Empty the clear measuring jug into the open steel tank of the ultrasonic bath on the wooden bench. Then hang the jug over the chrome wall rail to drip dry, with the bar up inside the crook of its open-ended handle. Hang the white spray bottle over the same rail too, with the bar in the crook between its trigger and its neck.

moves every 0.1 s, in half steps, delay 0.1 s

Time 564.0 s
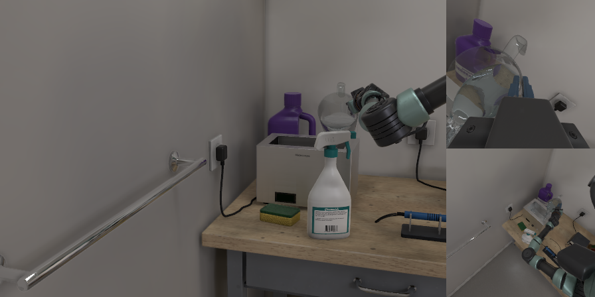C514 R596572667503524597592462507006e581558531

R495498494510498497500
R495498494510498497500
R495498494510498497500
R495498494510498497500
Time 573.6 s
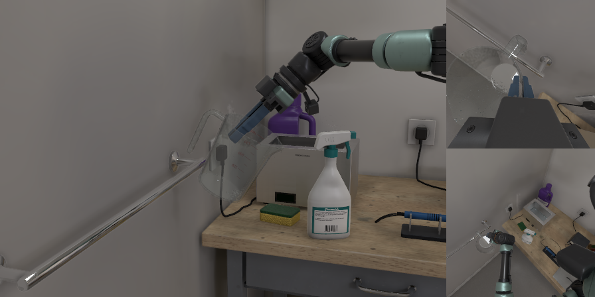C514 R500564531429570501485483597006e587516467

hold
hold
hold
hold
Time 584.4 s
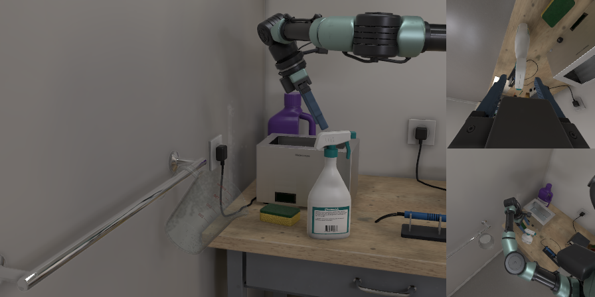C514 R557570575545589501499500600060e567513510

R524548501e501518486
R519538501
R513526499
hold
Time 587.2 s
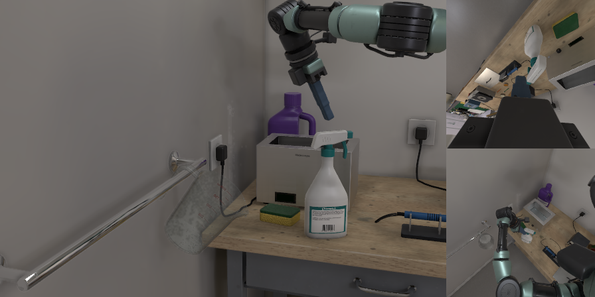C514 R557560562542589515467500594000e572508490

hold
R495496506500506500540
R491492516500514500540
R484494535500520500540
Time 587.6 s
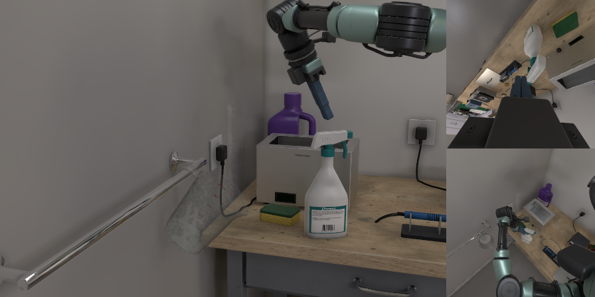C514 R556559564543589513471500596015e571507494

R476498552500524500540
R474502553500524500531
R478504543500524500500
R487504525500520500500
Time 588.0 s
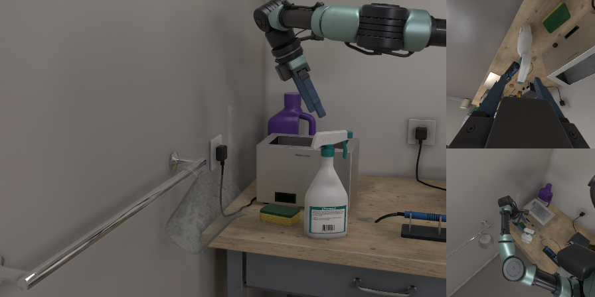C514 R551559574545589505489500599060e567508511

R496504509500516500500
R499504502
hold
R500500500500500500500
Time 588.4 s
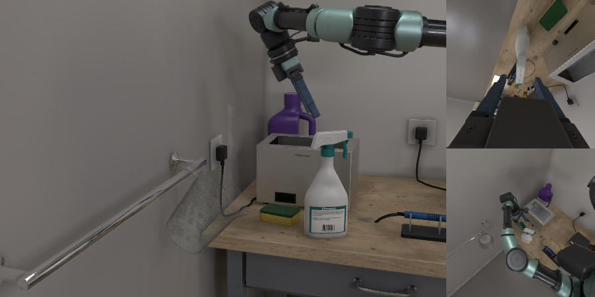C514 R550560576545589502496500600060e567509515

hold
R502502501
R509518502
R519538501e499512487
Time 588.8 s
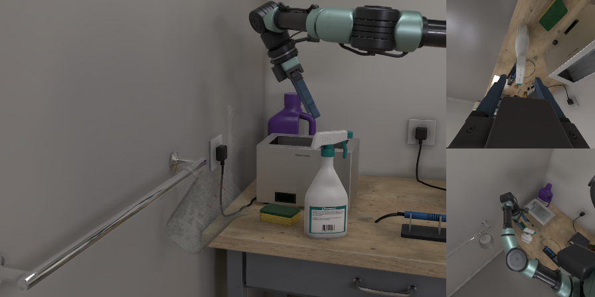C514 R551562576545589502497500600060e567510514

R527550500
R530554500
R527554500
R522548501
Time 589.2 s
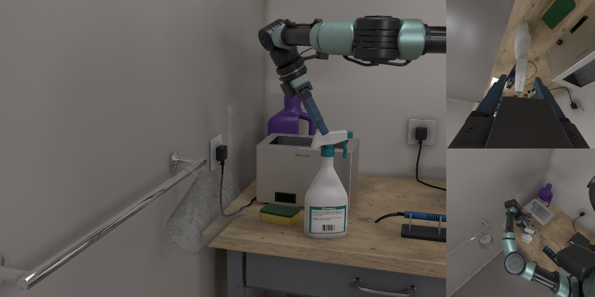C514 R557573576545589501497500600060e567515510

R517536500
R513524499
R507512500
hold
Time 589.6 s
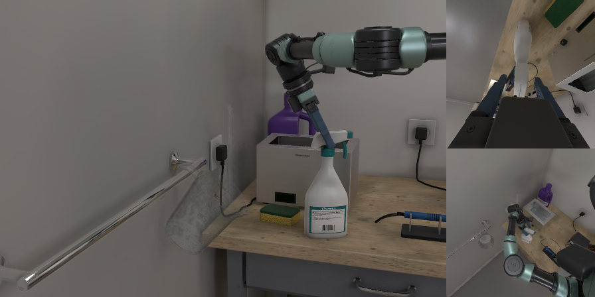C514 R560579576545589502497500600060e567518509

hold
R500500500500502500460
R500500500500502500460
R500500500500500500460
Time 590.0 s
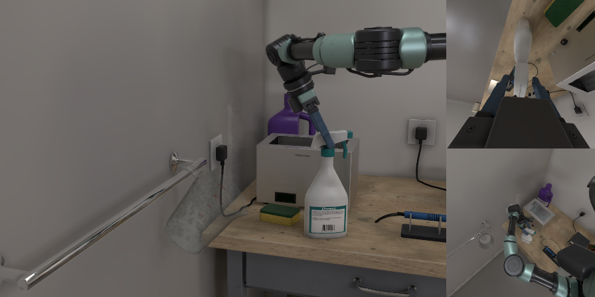C514 R560579576545589501497500600036e567518509

R500500500500500500464
hold
hold
hold
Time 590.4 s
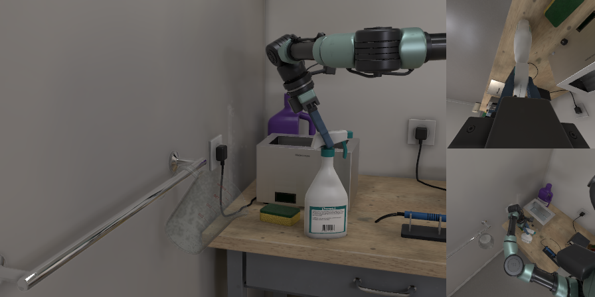C514 R560579576545589501497500600024e567518509

hold
R500472500
R500446500500498500500
R498432499502490501500e502462487
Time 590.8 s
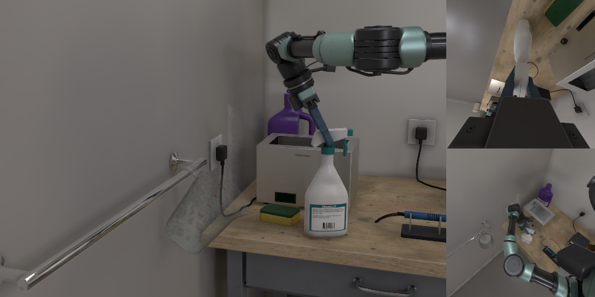C514 R560574576545589501497500600024e567516509

R498434493502480501500e506464472
R496450485500470500500e507476463
R495470476500466500500e512484449
R490480466500464500500e517488440
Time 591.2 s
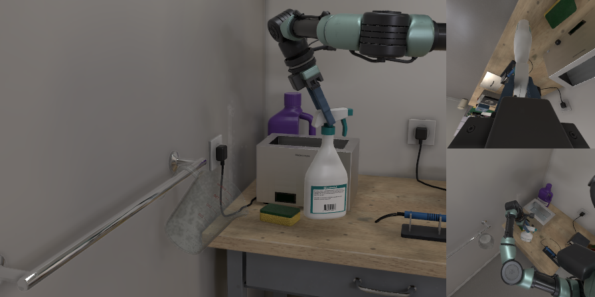C514 R559564573543590511476500597024e569510501

R488480456502462501500e520488435
R484484448502462501500e525490432
R481486441501462498500e531492431
R479490435501464498500e535494432
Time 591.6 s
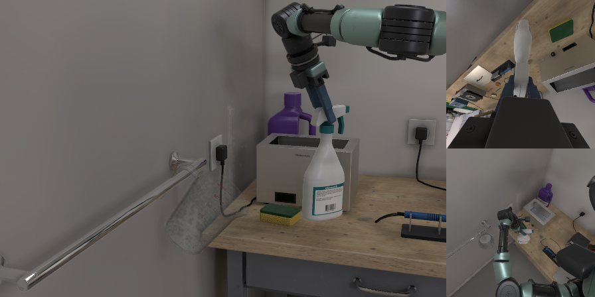C514 R556562562538589524449499586024e575509485

R475492429500464500500
R471492424500462500500
R469494420500462500500
R468496419502464501500
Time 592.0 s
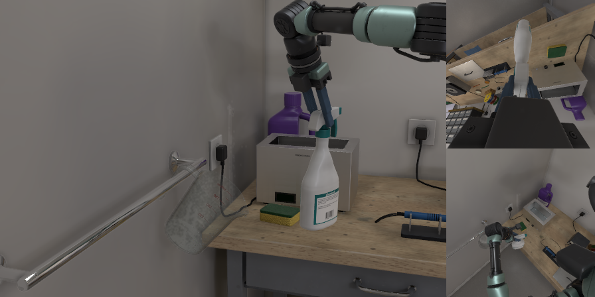C514 R550561546529589534427498568024e584509471

R465498420502464501500e548498448
R462500417501462498500e545498456
R460500413501462498500e539498464
R458500415502464501500e539502467
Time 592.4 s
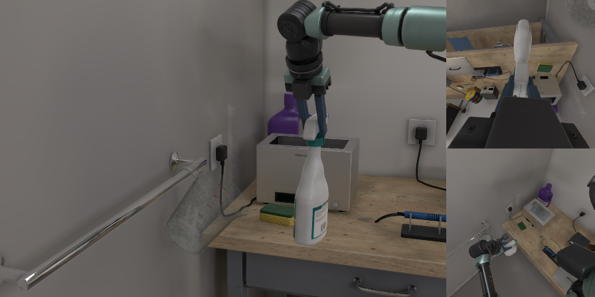C514 R541562527519589542411498545024e594509461

R457502416502464501500e531502475
R453502418500462500500
R452502420500462500500
R451502424502464501500
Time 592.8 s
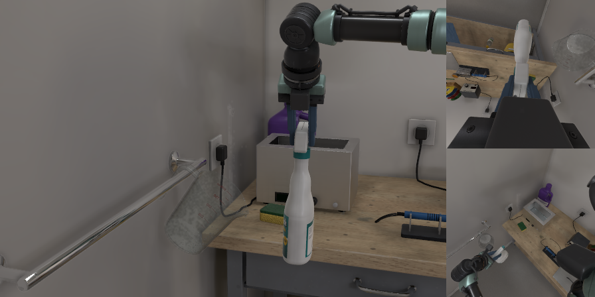C514 R531563509506589545402497518024e599510457

R451502429502462501500
R449502435502462501500e504500498
R447504436502462501500
R448502442502464501500
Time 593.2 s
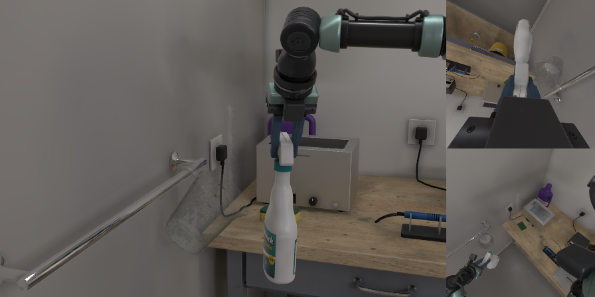C514 R520565494492588546401497489024e600511456

R449502448502464501500
R446502455503462502500
R445502460503462502500e487496511
R448500466502462501500
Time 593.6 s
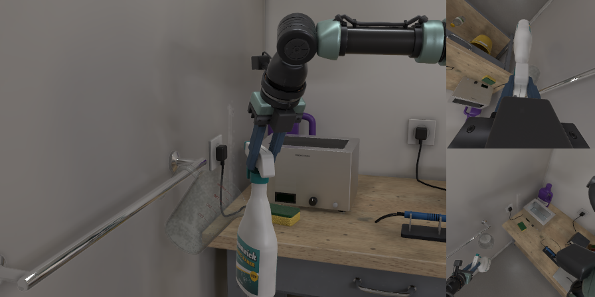C514 R508567484479587544408497462024e597512458

R447498471502462501500
R448498479502462501500
R449498485502462501500
R452498492503464500500
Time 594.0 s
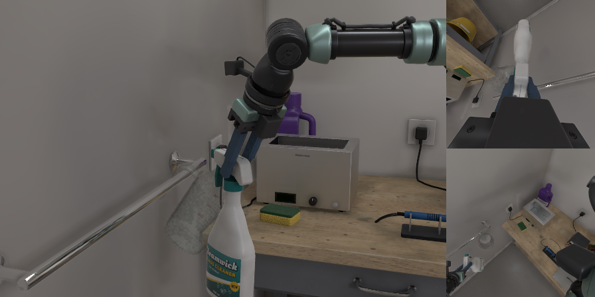C514 R496567479467587536423497437024e592512462

R452498494503462502500
R453498503503462502500
R456496505503464502500
R458494509503464500500
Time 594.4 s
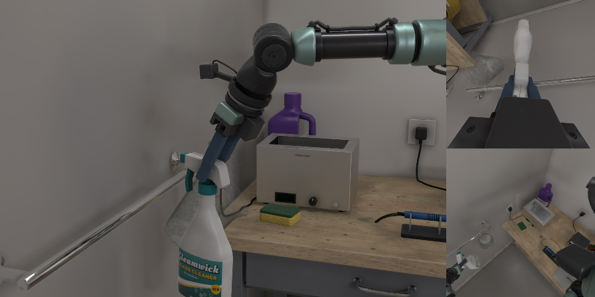C514 R486568479458586528443499418024e588512466

R463494510503464500500
R470494510503470502500e489482514
R480494507502478504500
R492494504500488500500
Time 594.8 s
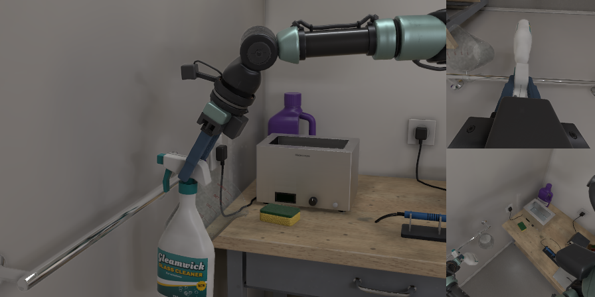C514 R478568481452586519464500407024e585510470

hold
hold
R500494500502500504500
R501494498
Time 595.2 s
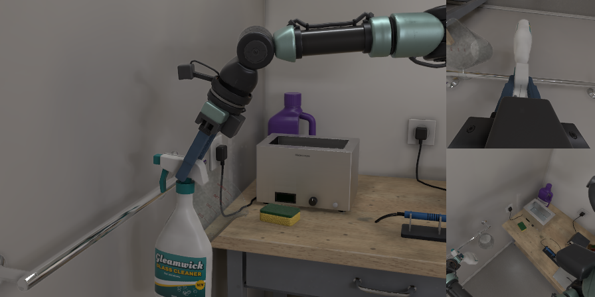C514 R478569481452586518465500406024e584510471

R503494500
hold
R500494500
R490490503
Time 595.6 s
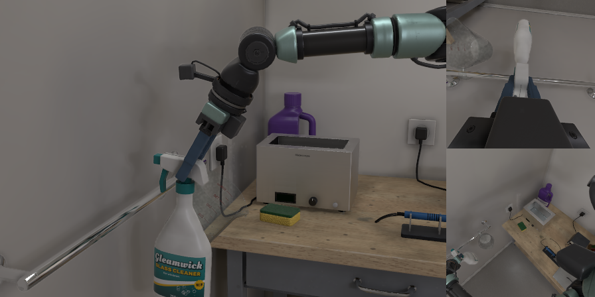C514 R478569481452586518465500406024e584510471

R480488507
R471488513
R467492515499500504500
R468496514
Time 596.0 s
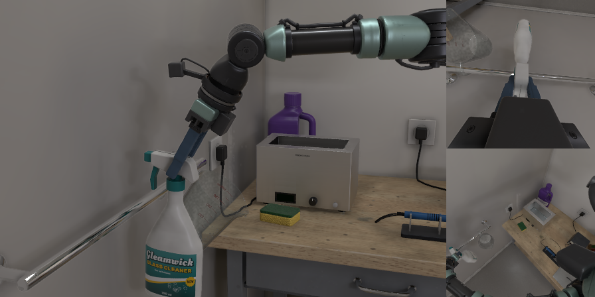C514 R472568483451586518465500406024e578512478

R474504508
R484512505500500503500
R489514505502500504500
R494514501502500507500
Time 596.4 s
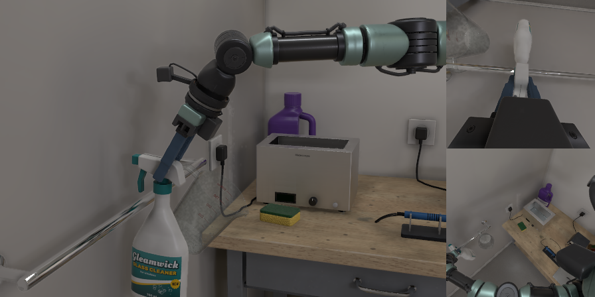C514 R467571485450585518465500406024e574515486

R499514502
R500514500502500507500
R500516500502500507500
R500516500502500507500
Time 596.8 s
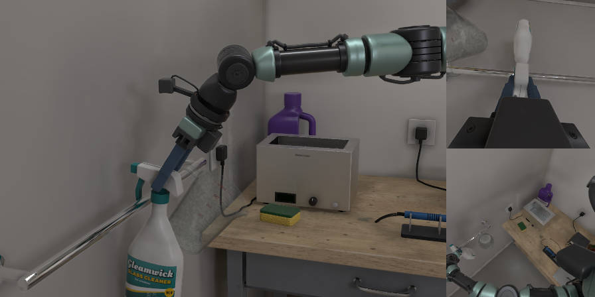C514 R467576485446582519465499406024e576518482

R500512500504500505500
R499510502504500505500
R500508500502500504500
R503502500500500503500
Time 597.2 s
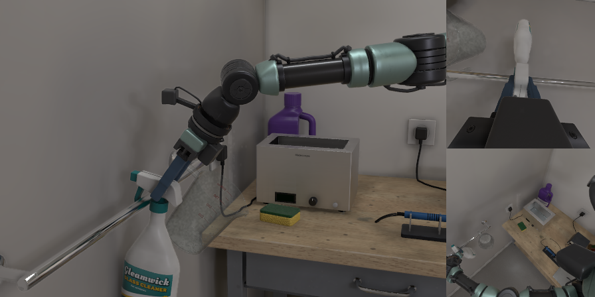C514 R466579485444580521465500406024e577521481

hold
hold
R501500498500500500536
hold
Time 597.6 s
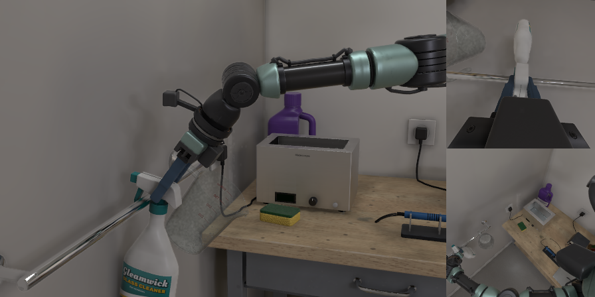C514 R466579485443580521465500406024e577521481

hold
hold
hold
hold
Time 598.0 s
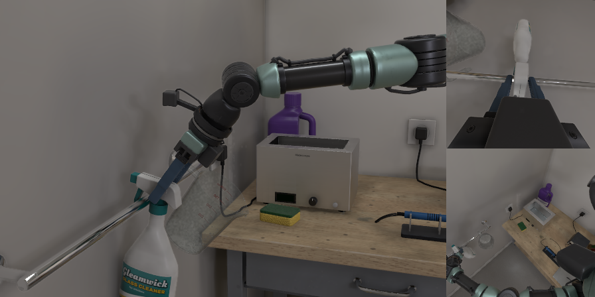C514 R466579485443580521465500406050e577521481

R502502501
hold
R503498500
R510486497
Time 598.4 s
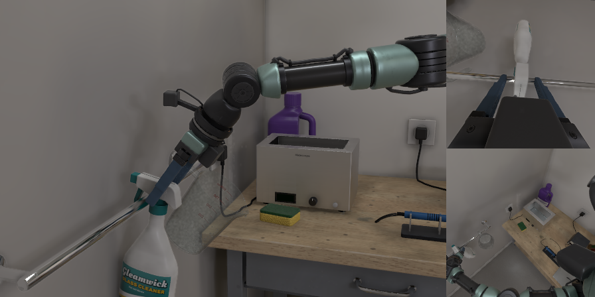C514 R467579485443580521465500406060e577521480

R518474493
R529458487e530464453
R539446484e538450448
R545438483e545450449
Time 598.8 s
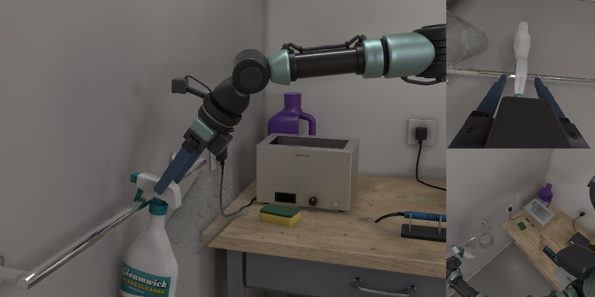C514 R472570483443580520465499406060e584513471

R546438484
R541444485
R533456489
R518476496
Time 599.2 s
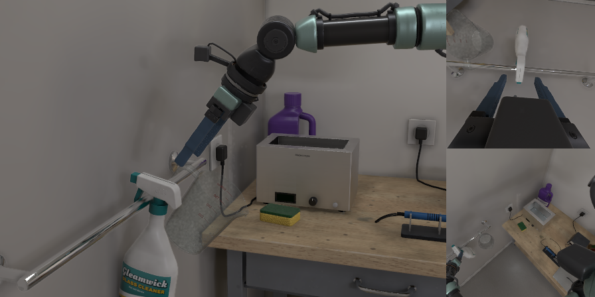C514 R481558480443580520465499406060e593505462

hold
R499500502
hold
hold
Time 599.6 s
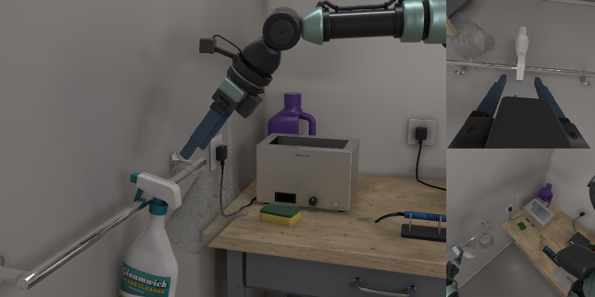C514 R482557480443580521465500406060e593505462

hold
hold
hold
hold
